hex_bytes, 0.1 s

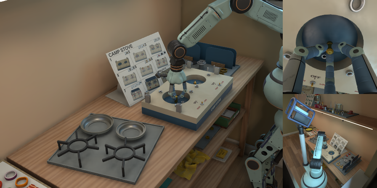R 142 816 1405, 0 100 0, 64 0 77, 10, tips 0 -13 146, 11 6 146, -11 7 146. Base. Camera 1714, -2 49 87, 100 4 0

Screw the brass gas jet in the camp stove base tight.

8008008008007FD93EFFF8007B583286683C84A79C83E84A800800800
